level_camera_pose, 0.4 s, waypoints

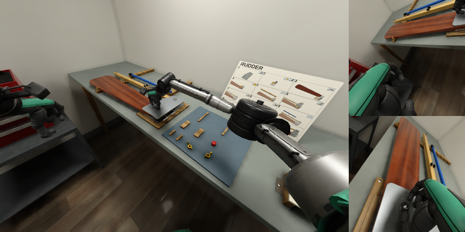R -100 394 546, -1 100 2, -59 -2 81, 14, tips 17 27 106, 17 67 108, 6 44 74, -10 40 66, -21 39 59. L -374 290 274, 1 100 0, 25 0 -97, 28, tips 16 -17 107, 16 -76 108, 6 -43 74, -10 -40 66, -22 -39 60. Base. Head -15 33. Camera 441, 2 64 77, 100 -3 0
R475599387499600502441498581014t500500500i500500500m500500500r500500500l500500500 L406572318501600500525500403028t500500500i500500500m500500500r500500500l500500500 B500500500 E500500

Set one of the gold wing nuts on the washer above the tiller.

R475588386499600502441498581014i499500500m500500499l501500499 L406572318500600500526500403028i500501500
